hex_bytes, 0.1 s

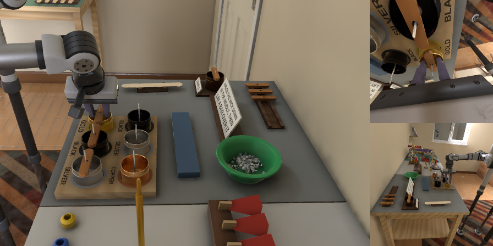R -196 462 696, -3 90 43, -100 0 -6, 27. Base. Camera 529, 3 57 82, 100 -5 0

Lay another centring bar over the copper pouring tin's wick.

7D58017A6800800800B60800800800
